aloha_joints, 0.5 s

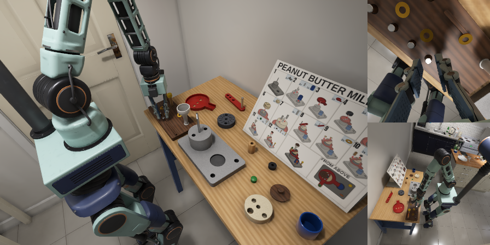R joints -14 31 7 137 -16 13 -16, 330 114 61, 0 0 -100, 79 -62 0, 26. Torso joints 410. Base. Camera 50 -575 640, 36 65 -67, 79 -59 -16
[-0.244, 0.543, 0.124, 2.392, -0.280, 0.220, -0.284, 0.19, 0.410, 0.000, 0.000, 0.000]

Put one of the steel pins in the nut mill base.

[-0.287, 0.596, 0.084, 2.380, -0.293, 0.178, -0.262, 0.19, 0.410, 0.000, 0.000, 0.000]
